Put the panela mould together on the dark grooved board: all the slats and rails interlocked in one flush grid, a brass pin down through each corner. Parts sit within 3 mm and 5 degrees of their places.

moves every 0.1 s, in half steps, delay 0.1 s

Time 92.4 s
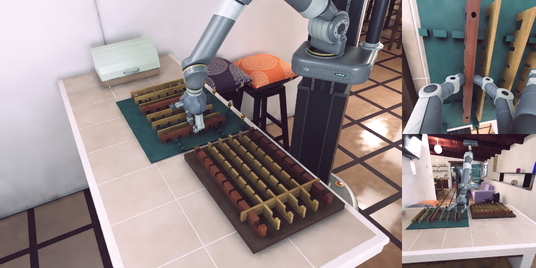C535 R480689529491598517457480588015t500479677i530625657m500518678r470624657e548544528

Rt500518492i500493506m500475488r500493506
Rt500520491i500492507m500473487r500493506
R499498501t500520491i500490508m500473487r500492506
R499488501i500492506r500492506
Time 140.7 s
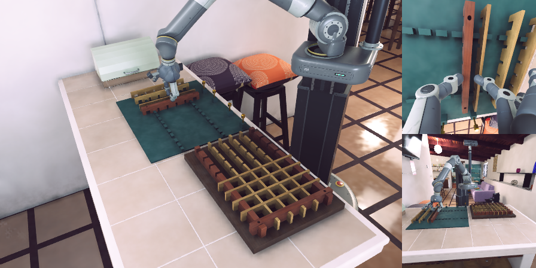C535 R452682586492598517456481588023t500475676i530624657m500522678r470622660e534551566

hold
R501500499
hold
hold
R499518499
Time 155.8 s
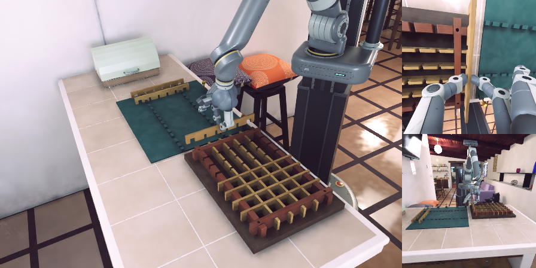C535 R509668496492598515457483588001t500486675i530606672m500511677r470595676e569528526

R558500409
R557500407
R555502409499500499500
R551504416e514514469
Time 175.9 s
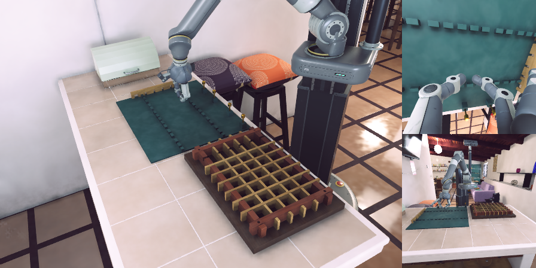C535 R465676573491598519456479587012t500481676i530625657m500517678r470625657e542540559

R446500590
R446500590
R446500593
R445500594
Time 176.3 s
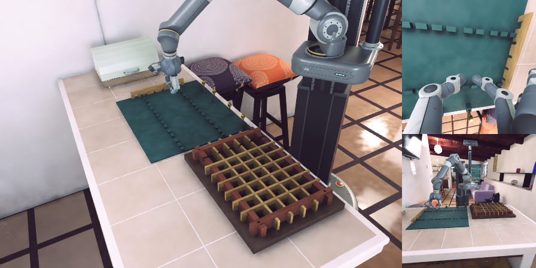C535 R451676596491598519456479587012t500481676i530625657m500517678r470625657e535550573

R445500591
R446500590
R449504587
R453508580
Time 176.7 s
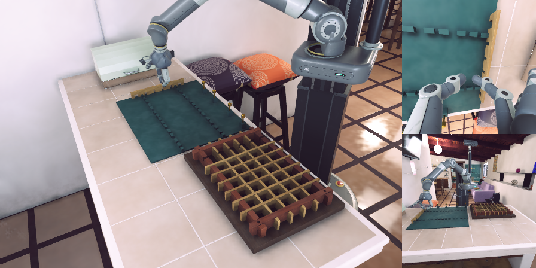C535 R440676614491598519456479588012t500481676i530625657m500517678r470625657e531560581

R468520556
R482530530
R492524511
R497510503
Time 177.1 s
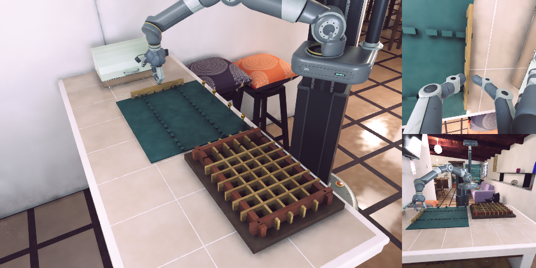C535 R433680626491598519456479588012t500481676i530625657m500517678r470625657e526574588

R500500500500502500500
hold
hold
hold
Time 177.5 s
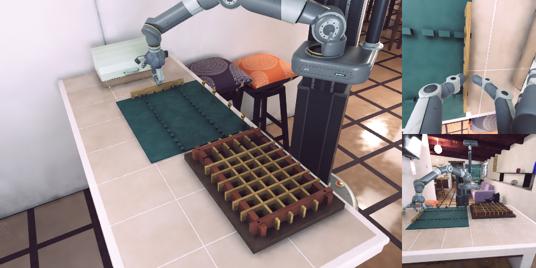C535 R433681627491598519457479588012t500481676i530625657m500517678r470625657e526575588

R501500499
hold
R500502500
R499518499e501510507
R497532497499498501500
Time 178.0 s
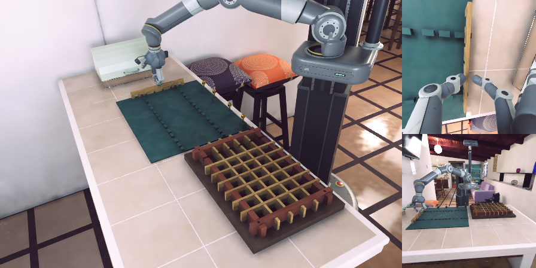C535 R433682627491598519457479588012t500481676i530625657m500517678r470625657e526575588

R499532499
R499520501
R500508500
hold
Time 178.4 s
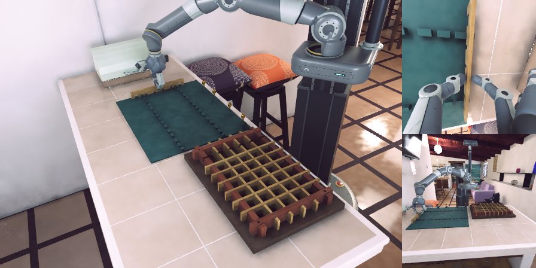C535 R432688626491598518456480588012t500481676i530625657m500517678r470625657e525579589

hold
Rt500503500m500497500
Rt500504500m500496500
Rm500496500
Rt500504500m500496500
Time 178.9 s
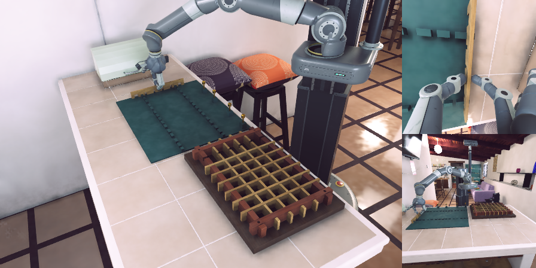C535 R432688626491598518456480588009t500483676i530625657m500515678r470625657e525579589

Rt500501500m500495500
Rt500503499i500499501m500494498
Rt500510496i500494505m500484493r500496503
Rt500517492i500493506m500475487r500493506
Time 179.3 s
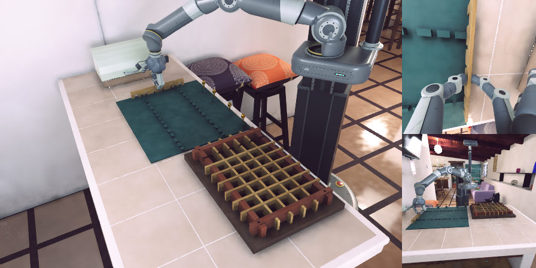C535 R432688626491598518456480588005t500484676i530625657m500513678r470625657e525579589

R500498500t500518491i500493506m500475486r500492507
R500488500t500519491i500492506m500474486r500492506
R500472500i500492506r500492506
R500448500t500518492i500492506r500492506
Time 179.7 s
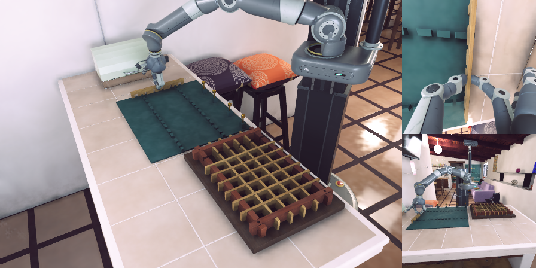C535 R432687626491598518456480588001t500486675i530617664m500511677r470617664e525578589

R503428497i500492505r500492505
R511428483i500492505r500493505
R524440464i500493504r500497502
R537462439i500493504r500496502
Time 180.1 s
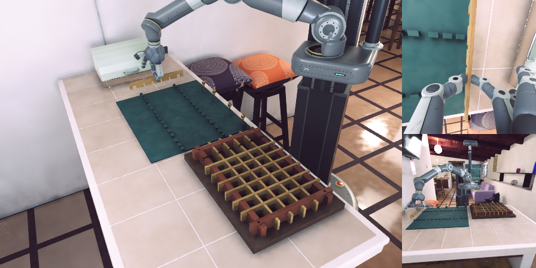C535 R433674625490598518456479588001t500486675i530607670m500511677r470607671e528569588

R550480417i500494503r500501499
R557492405
R557496405i500496502e529440459
R558500406497500497500i500496502
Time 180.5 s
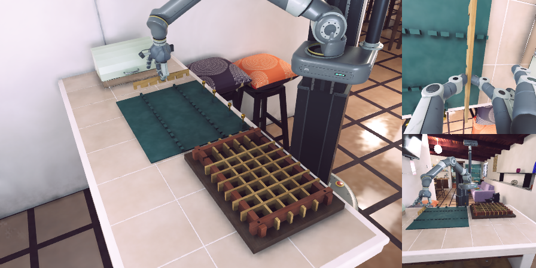C535 R443668608490598518456479588001t500486675i530600674m500511677r470602674e534552578

R558500406
R557500405
R557500405
R558500406
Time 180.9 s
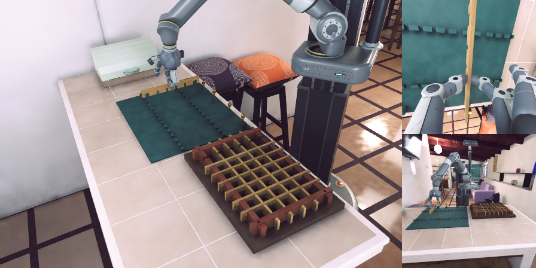C535 R456668588490598517456480588001t500486675i530596676m500511677r470603673e541541569

R558498406
R558498406497502497500
R558500406e526478464
R557500407e526480464
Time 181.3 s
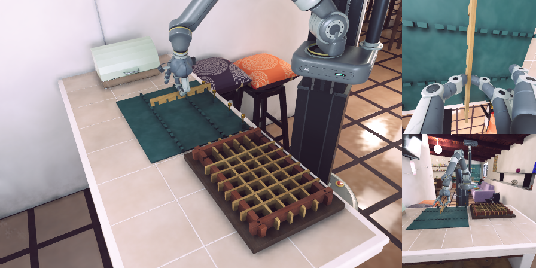C535 R469668567491598517457481588001t500486675i530596676m500511677r470603673e548534558

R555500406
R557500405
R558500406
R558500406499498499500
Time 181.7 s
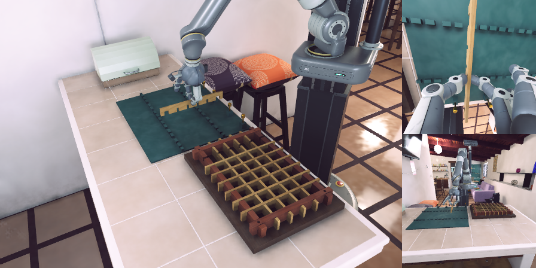C535 R481668546491598516457482588001t500486675i530596676m500511677r470603673e555529548

R558500406497500497500
R557500407e524492467
R555498406e524494467
R558500406e524496464
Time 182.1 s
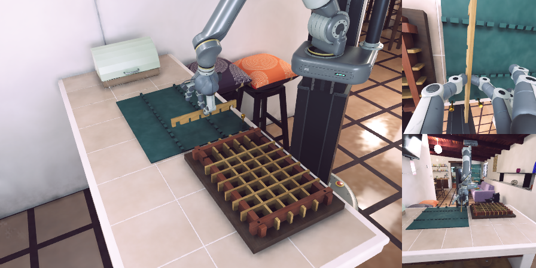C535 R494668525492598515457483589001t500486675i530596676m500511677r470603673e561527540

R560500405499500499500
R557500405
R555500406499498499500
R555502409
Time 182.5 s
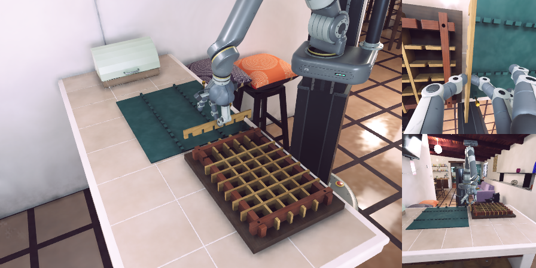C535 R507668504492599515457483589001t500486675i530596676m500511677r470603673e567526531

R551504416499500499500
R539512437
R525518460499500499500
R511516480
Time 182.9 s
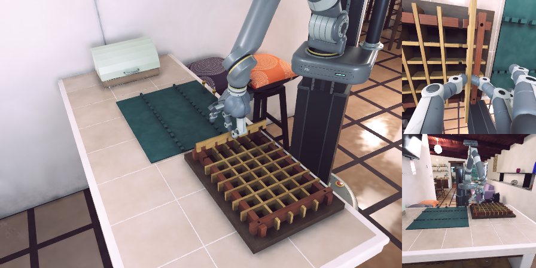C535 R518670486493599515456484588001t500486675i530596676m500511677r470603673e571528522

R503510494
hold
hold
hold
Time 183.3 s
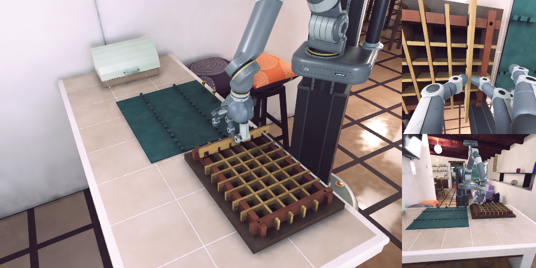C535 R520672484493599514456484589001t500486675i530596676m500511677r470603673e570530520

hold
R499512501
R497524500497500500500
R497528500
